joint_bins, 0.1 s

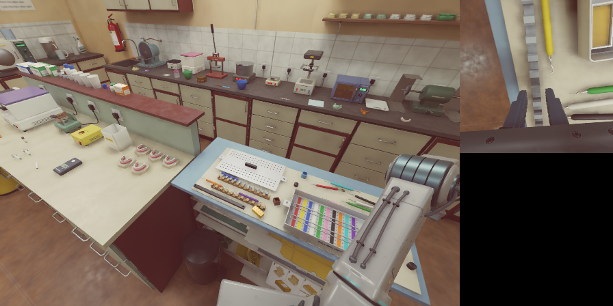R joints 32 57 -25 70 25 59 -40, 506 -460 55, 0 0 -100, 36 93 0, 26. Torso joints 553. Base. Camera 7 165 724, 75 14 -64, 18 -98 0

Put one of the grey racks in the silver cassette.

128 130 129 128 128 126 128 60 128 128 128 128
